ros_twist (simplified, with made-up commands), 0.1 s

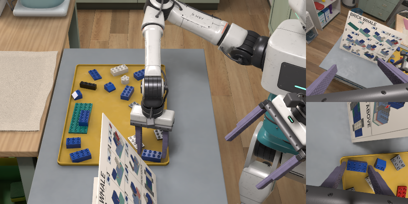R 369 -406 36, 0 -1 -100, 29 -96 0, 69. L 541 -53 323, 38 -53 -76, -51 -81 30, 128. Base. Camera 1401 172 1185, -68 -38 -62, -49 87 1

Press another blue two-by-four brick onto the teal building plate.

right_twist: {linear: {x: -0.001, y: 0.001, z: -0.039}, angular: {x: 0.00, y: 0.00, z: 0.00}}
right_gripper: {position: 0.069}
left_twist: {linear: {x: 0.000, y: 0.000, z: 0.000}, angular: {x: 0.00, y: 0.00, z: 0.00}}
left_gripper: {position: 0.128}
cmd_vel: {linear: {x: 0.000, y: 0.000}, angular: {z: 0.00}}
